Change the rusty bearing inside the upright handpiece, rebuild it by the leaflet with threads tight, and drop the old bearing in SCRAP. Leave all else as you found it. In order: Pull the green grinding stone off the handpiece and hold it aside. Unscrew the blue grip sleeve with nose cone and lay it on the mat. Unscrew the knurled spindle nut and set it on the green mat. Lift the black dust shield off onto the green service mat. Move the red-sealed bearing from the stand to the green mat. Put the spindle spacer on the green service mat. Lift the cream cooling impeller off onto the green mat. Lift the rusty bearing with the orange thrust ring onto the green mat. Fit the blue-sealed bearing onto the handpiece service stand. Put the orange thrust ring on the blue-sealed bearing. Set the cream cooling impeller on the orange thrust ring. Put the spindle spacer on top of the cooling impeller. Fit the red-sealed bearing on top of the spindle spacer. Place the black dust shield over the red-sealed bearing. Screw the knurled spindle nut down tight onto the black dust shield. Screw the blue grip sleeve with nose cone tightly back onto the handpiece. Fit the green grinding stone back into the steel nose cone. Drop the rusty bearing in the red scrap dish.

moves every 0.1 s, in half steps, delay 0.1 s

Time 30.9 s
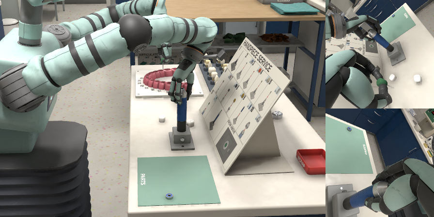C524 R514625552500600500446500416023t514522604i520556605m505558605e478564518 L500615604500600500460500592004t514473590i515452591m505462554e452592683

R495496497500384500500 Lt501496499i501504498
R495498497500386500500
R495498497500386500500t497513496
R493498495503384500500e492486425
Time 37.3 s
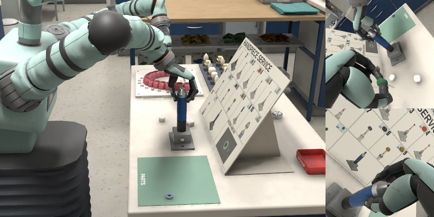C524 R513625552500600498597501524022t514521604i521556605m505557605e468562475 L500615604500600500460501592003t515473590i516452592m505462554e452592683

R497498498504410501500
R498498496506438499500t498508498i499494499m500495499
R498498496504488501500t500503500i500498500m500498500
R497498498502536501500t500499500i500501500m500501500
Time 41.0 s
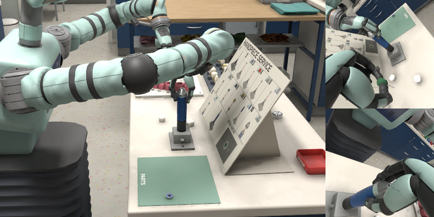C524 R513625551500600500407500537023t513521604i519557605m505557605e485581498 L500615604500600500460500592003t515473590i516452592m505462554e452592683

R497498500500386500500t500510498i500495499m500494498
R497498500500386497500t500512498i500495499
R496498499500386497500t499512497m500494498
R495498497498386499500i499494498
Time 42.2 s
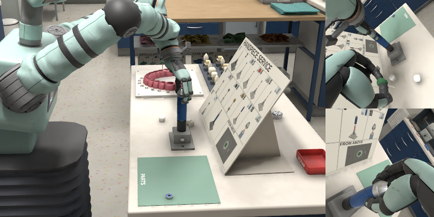C524 R513625552500600500559500419023t513521604i520556604m505556605e473555503 L500614604500600500460501592003t515473590i516452592m505462554e452593683

R497498498503386500500
R497496498503386500500
R495498497502386501500
R495498497502384501500
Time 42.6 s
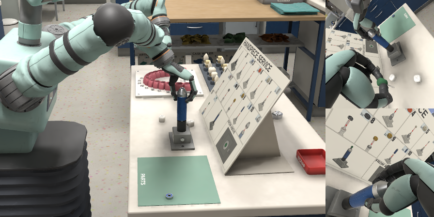C524 R513625552500600499600500492023t513521604i520557604m505556605e470558482 L500615604500600500460500592003t515473590i516452592m505462554e453593683

R497498498504384501500
R497496498504400501500
R497496498503422500500
R497496498503462500500t499506499i500497500m500497499
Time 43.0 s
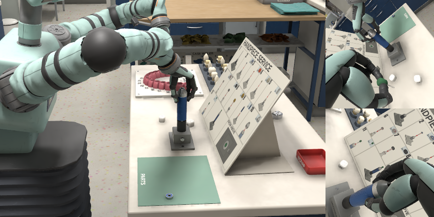C524 R513625552500600499576501565023t514522604i520557605m505557605e467567469 L500615604500600500460500592003t515473590i516452592m505462554e453593683

R497496498503514500500t500499500i500499500m500499500
R496498499502558501500i500501500m500501500
R496498499502592501500t500498500m500501500
R497498500501610498500t500498500i500502500m500502500
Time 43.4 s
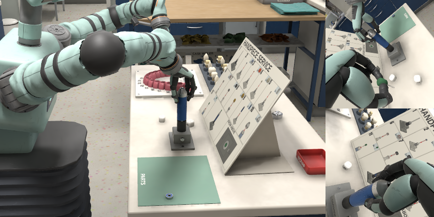C524 R513625551499600499587501549026t513520604i520559605m506559605e468563473 L500615604500600500460500592003t515473590i516452592m505462554e453593683

R497496500501614498500t500497500i500502500m500502500
R497496500500614500500
R497496500500614500500t500498500m500502500
R497496500498614499500m500502500
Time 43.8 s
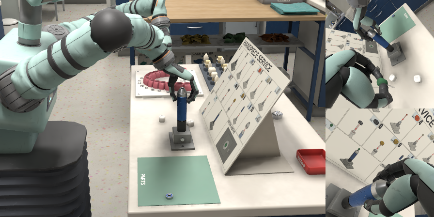C524 R513625551499600500594501466030t513518604i520561605m506561605e472556493 L500615604500600500460500592003t515473590i516452592m505462554e453593683

R496498499498614499500t500499500i500501500
R496498499498614499500
R496498499500614500500
R497498500500612500500
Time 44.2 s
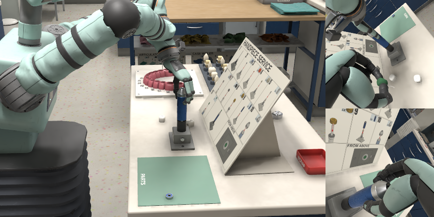C524 R513625551500600500534500406033t513517604i520562605m506562605e474557512 L500615604500600500460500592003t515473590i516452592m505462554e453593683

R497498498500612500500i500501500
R497498498500612500500
R497498498500612500500
R497498498500610500500
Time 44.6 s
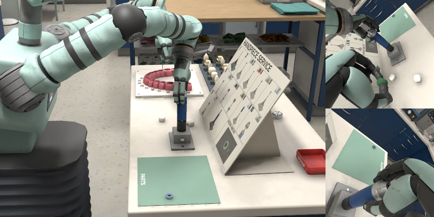C524 R513625552500600500450500413033t513517604i520563605m506562605e478565519 L500615604500600500460500592003t515473590i516452592m505462554e453593683

R498498496500610500500
R498498496500612500500
R496498495500612500500e527562421
R496500495500612500500
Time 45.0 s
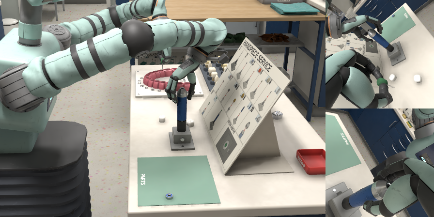C524 R513625552500600499402500481033t513517604i520563605m506562605e483575508 L500615604500600500460500592003t515473590i516452592m505462554e452593683

R497500493501612498500
R497496498503600500500t500504500i500496500m500495500
R496494499503578500500
R497496500503550500500t500504500i500496500m500495500
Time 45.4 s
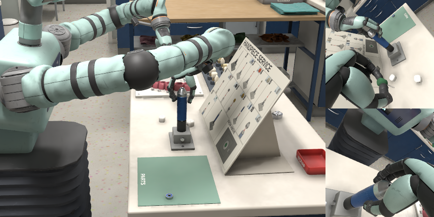C524 R513625551500600499417500555030t513518604i520561605m506560605e483585488 L500615604500600500460500592003t515473590i516452592m505462554e452593683

Rt499503500i500496500m499500500
R497498500501504498500t499503500i500496500m500501500
R497498500t500498500i500496500
Rt500501500i499500500m500498500
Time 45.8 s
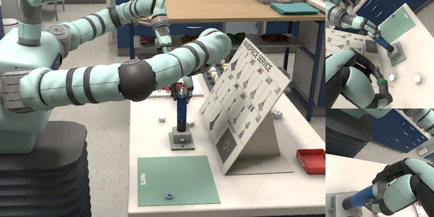C524 R513625551500600500427500568025t513520604i521557605m505560605e483586485 L500615604500600500460500592003t515473590i516452592m505462554e453593683

R498498499500486500500t500507499i499498500m500496499
R498498499500464500500t501510498i499497499m500494498
R497498500500436500500t500507498m500496498
R497498500500408500500t500507498i499496498m500495498
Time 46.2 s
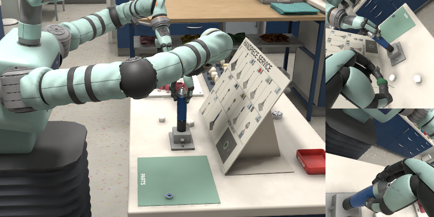C524 R513625551500600500415500552023t513522604i520557605m505558605e484584493 L500615604500600500460500592003t515473590i516452592m505462554e453593683

R497496500500392497500t500509498i499495499
R496496499500386497500t500510498m500494499
R496496499500386500500t499511497i499494499m500494498
R496496499500386500500
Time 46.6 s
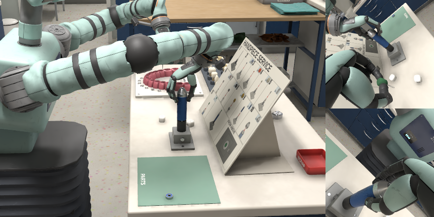C524 R513625552500600501403500475023t514522604i520557605m505558605e482572513 L500615604500600500460500592003t515473590i516452592m505462554e453593683

R496496499500386497500t499513497i499493498m500494498
R495496497500386497500
R495496497498386499500
R497496498498384499500
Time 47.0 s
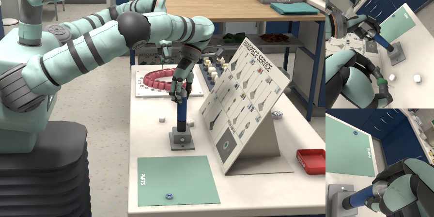C524 R513625552500600501456500410023t514521604i520556605m505557605e477562518 L500615604500600500460500592003t515473590i516452592m505462554e452593683

R497496498500384500500
R495496497501386498500
R495496497501386498500
R497496498500386500500e491490420
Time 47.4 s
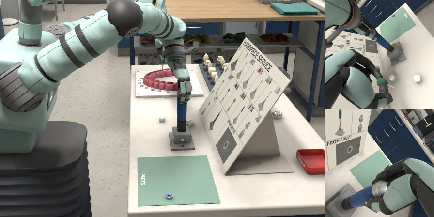C524 R513625552500600500540500408022t514521604i520556605m506557605e473555508 L500615604500600500460500592003t515473590i516452592m505462554e453593683

R497496498502386501500t498513497i500495499
R497494498503386500500
R497496498503386500500
R497496498502386501500
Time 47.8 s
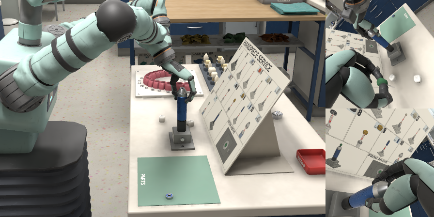C524 R513624552500600499596500471022t513522604i520556605m506557605e471557488 L500615604500600500460500592003t515473590i516452592m505462554e453593683

R497496498502386501500
R497496498503386500500
R498496496504398501500
R500494497504422501500
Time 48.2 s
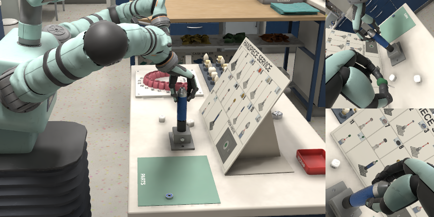C524 R513625552500600498585501553022t512522604i521556605m506558605e468565470 L500615604500600500460500592003t515473590i516452592m505462554e453593683

R498488499504454498500
R498480499503486500500
R498470499502510501500
R497464500502526501500t500511497
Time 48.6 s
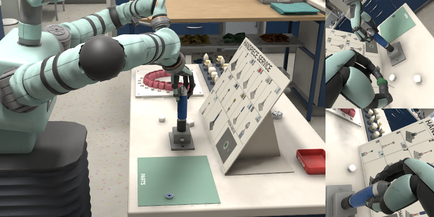C524 R513622551500600500568500573022t512522604i521556605m506558605e467566468 L500615604500600500460500592003t515473590i516452592m505462554e453593683

R497464500501532498500t500508498i499496499m499495499
R497462500501534498500t501509498
R496462499500534500500t501511497i499495499m500494498
R496464499500534500500t502512497m500493498
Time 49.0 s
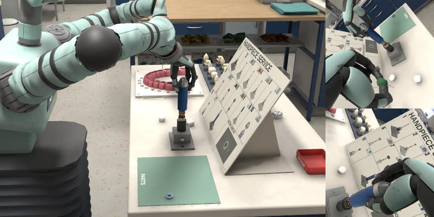C524 R513615552500600500584500555023t512522604i520556605m505558605e465561470 L500615604500600500460500592003t515473590i516452592m505462554e453593683

R498464499500532500500i499494499
R498464499500532500500e491468523
R497464500500534500500t501513496i499494498
R497464500498534499500
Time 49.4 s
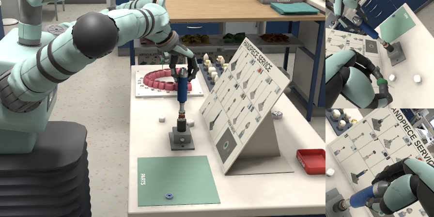C524 R513607551500600501595500532022t513522604i520556605m505558605e463554475 L500615604500600500460500592003t515473590i516452592m505462554e453593683

R497464500498532499500
R498466499500530500500
R498474499500522500500
R497486498500510500500
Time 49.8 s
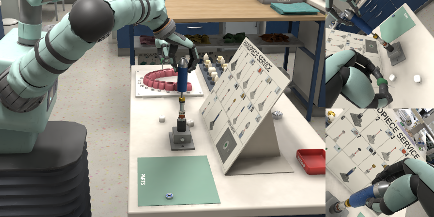C524 R513600552500600500600500509022t512522604i520556605m505558605e461549480 L500615604500600500460500592003t515473590i516452592m505462554e453593683

hold
hold
hold
R502492484
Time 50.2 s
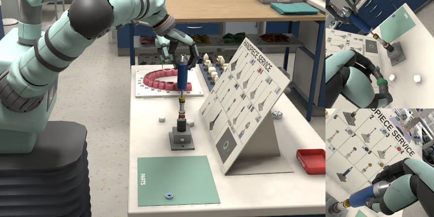C524 R513600551500600500600500506022t512522604i520556605m505558605e461549480 L500615604500600500460500592003t515473590i516452592m505462554e453593683

R504490464
R508498437
R513510416
R516526408498500499500
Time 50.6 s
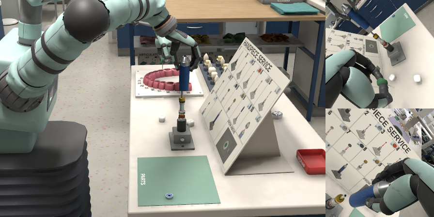C524 R515600542500600500600500507022t512522604i520556605m505558605e457552470 L500615604500600500460500592003t515473590i516452592m505462554e453593683

R515542410
R514548412
R514548412497500500500
R514548412
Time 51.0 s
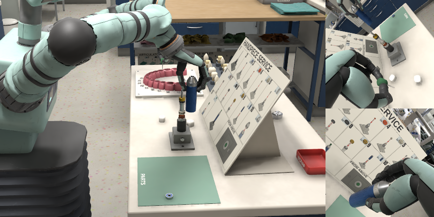C524 R519609522500600500600500507022t512522604i520556605m505558605e452561457 L500615604500600500460500592003t515473590i516452592m505462554e453593683

R516546413498502499500
R514548412497502498500
R514548412
R516548413e475526473
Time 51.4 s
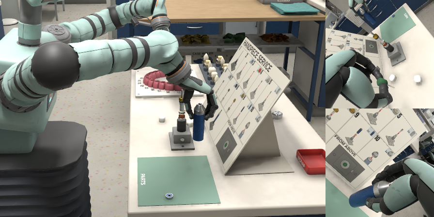C524 R523621502501600498600499506022t512522604i520556605m505558605e445569448 L500615603500600500460500592003t515473590i516452592m505462554e453593683

R515548417497500500500e481522479
R511552434e490520486
R505556455498500499500
R502552480
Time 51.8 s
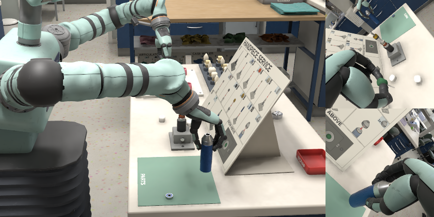C524 R526633485501600497600500506022t512522604i520556605m505558606e442574444 L500615603500600500460500592003t515473590i516452592m505462554e453593683

R499548494
R497534500t502512497
R496520502t501509498i499495499m500495498
R496508502t500503500i500498500m500498500
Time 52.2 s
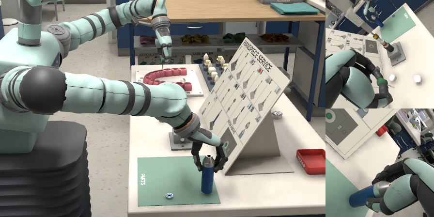C524 R526643483501600497600499506022t513522604i520556605m505558605e444576444 L500615603500600500460500592003t515473590i516452592m505462554e453593683

Rt499500500i500501500m500501500
Rt500499500m500502500
Rt500499500i500502500m500502500
Rt500498500i500503500m500503500
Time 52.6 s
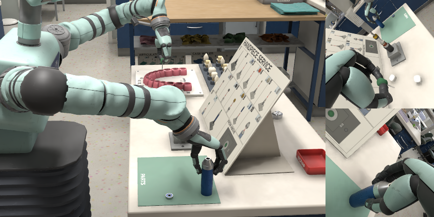C524 R526644484501600497600499506026t512520604i521558605m505560606e444576444 L500615603500600500460500592003t515473590i516452592m505462554e453593683

Rt500495500i500506500m500505500
Rt500495500
hold
hold
